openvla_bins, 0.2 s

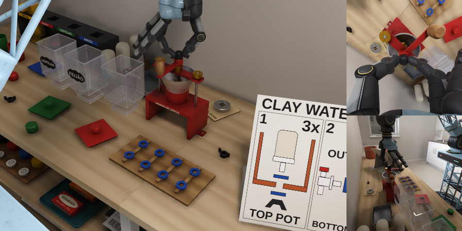R 15 -181 1049, -2 81 59, -100 3 -8, 15, tips 0 -21 175, 30 117 164, 0 17 177, -30 116 164. Camera 728, 2 -80 -59

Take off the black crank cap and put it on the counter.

128 124 125 128 128 128 0 128 128 128 128 124 130 128 128 128 128 124 130
